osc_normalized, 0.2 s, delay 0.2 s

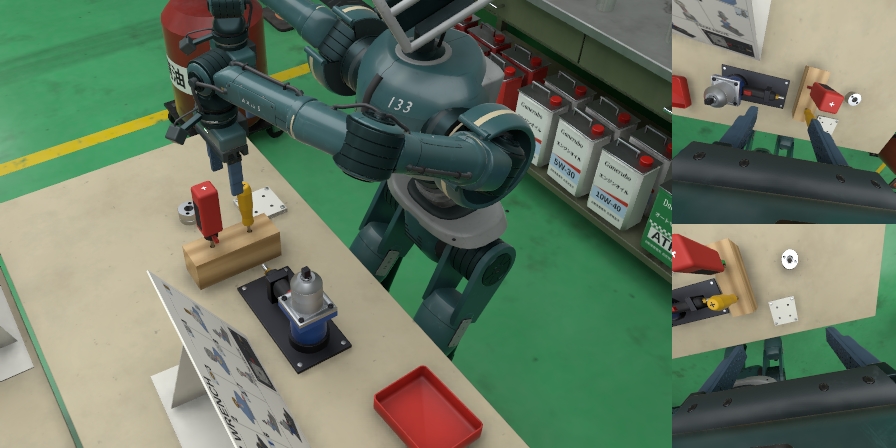R 290 -258 306, 0 0 -100, 0 -100 0, 110. L 425 -30 317, 0 0 -100, 0 -100 0, 70. Base. Camera 808 954 1163, -39 -62 -68, -85 53 -1

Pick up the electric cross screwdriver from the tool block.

[0.000, 0.000, 0.000, 0.000, 0.000, 0.000, -1.00, 0.027, -0.197, -0.125, 0.000, 0.000, 0.000, -0.27, 0.000, 0.000, 0.000]
